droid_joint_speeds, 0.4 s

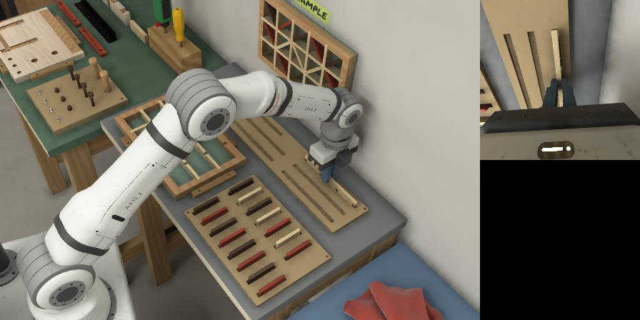R joints -12 46 77 0 57 87, 690 137 16, 0 0 -100, 96 26 0, 8. Torso joints 480. Camera 195 -602 1049, 23 62 -75, 94 -34 0

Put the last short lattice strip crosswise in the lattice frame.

[0.00, -0.03, -0.02, 0.00, 0.05, -0.01, 1.00, 0.000]
